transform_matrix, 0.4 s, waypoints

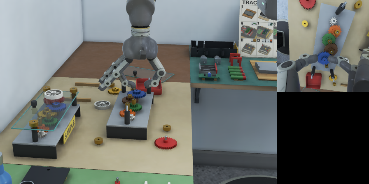R 551 194 112, 0 0 -100, 99 17 0, 28, tips 0 -27 158, 30 123 159, 0 24 160, -30 124 157. Base. Camera 400 1452 603, 11 -92 -37, -99 -13 1
matrix: -0.170 0.985 0.004 0.551 0.986 0.170 0.003 0.194 0.002 0.004 -1.000 0.112; gripper: 0.028; thumb: 0.000 -0.027 0.158; index: 0.030 0.123 0.159; middle: 0.000 0.024 0.160; ring: -0.030 0.124 0.157
base: 0.000 0.000 0.000

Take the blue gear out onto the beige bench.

matrix: -0.022 1.000 0.003 0.566 1.000 0.022 0.005 0.167 0.005 0.003 -1.000 0.098; index: 0.030 0.125 0.156; middle: 0.000 0.025 0.160
